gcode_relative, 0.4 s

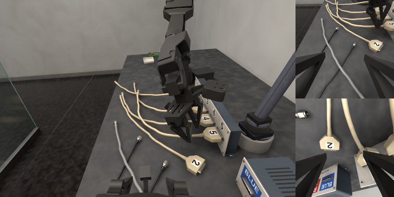R 200 -6 87, -27 24 -93, -69 -72 1, 62. L 356 127 115, -16 -79 -59, -97 24 -6, 66. Camera 372 306 414, -13 -84 -52, -98 20 -8

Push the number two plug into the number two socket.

T1 G91 G1 X14.7 Y35.7 Z-24.2 A-0.7 B-0.8 C-8.6 S62.0
